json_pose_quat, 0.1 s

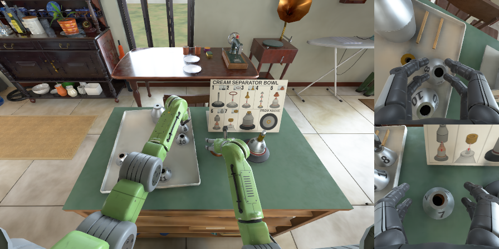R 600 -167 56, 71 3 -71, 4 -100 0, 110, tips 19 -63 147, 18 63 147, -18 63 147, -18 -63 146. L 750 37 67, 51 -2 -86, 32 -92 21, 30, tips 18 23 146, 18 -23 147, -18 -22 146, -18 23 147. Base. Camera 115 -1 693, 70 0 -72, 0 -100 0
{"right": {"position": [0.600, -0.167, 0.056], "rotation": [0.007, -0.924, -0.017, -0.382], "gripper": 0.110, "thumb": [0.019, -0.063, 0.147], "index": [0.018, 0.063, 0.147], "middle": [-0.018, 0.063, 0.147], "ring": [-0.018, -0.063, 0.146]}, "left": {"position": [0.750, 0.037, 0.067], "rotation": [0.062, 0.946, 0.184, 0.260], "gripper": 0.030, "thumb": [0.018, 0.023, 0.146], "index": [0.018, -0.023, 0.147], "middle": [-0.018, -0.022, 0.146], "ring": [-0.018, 0.023, 0.147]}, "base": [0.000, 0.000, 0.000]}

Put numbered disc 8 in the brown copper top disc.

{"right": {"position": [0.600, -0.167, 0.054], "gripper": 0.108, "thumb": [0.019, -0.060, 0.147], "index": [0.018, 0.061, 0.147], "middle": [-0.018, 0.060, 0.146], "ring": [-0.018, -0.060, 0.146]}, "left": {"position": [0.751, 0.040, 0.064], "gripper": 0.028, "thumb": [0.018, 0.021, 0.147], "index": [0.018, -0.020, 0.147], "middle": [-0.018, -0.021, 0.147], "ring": [-0.018, 0.020, 0.147]}}
